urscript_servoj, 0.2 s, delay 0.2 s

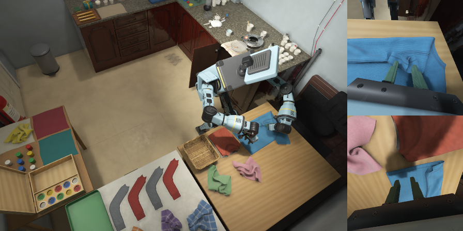R joints 141 36 -102 86 109 -83 -47, 586 -182 875, -1 15 -99, -100 -9 0, 28. L joints 136 5 -126 57 137 -105 25, 519 117 798, -63 18 -76, 27 96 0, 35. Torso joints 276. Base. Camera 1033 -1070 2361, -50 27 -83, 44 90 3
servoj([2.4547, 0.6272, -1.7754, 1.4975, 1.9030, -1.4426, -0.8239]) # right
rq_move(191) # right
servoj([2.3704, 0.0860, -2.1984, 0.9874, 2.3960, -1.8373, 0.4448]) # left
rq_move(173) # left
set_torso([0.276])
set_base([0.000, 0.000, 0.0000])

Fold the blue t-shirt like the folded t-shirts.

servoj([2.4729, 0.1819, -2.1672, 1.1572, 2.3650, -1.7055, 0.5287]) # left
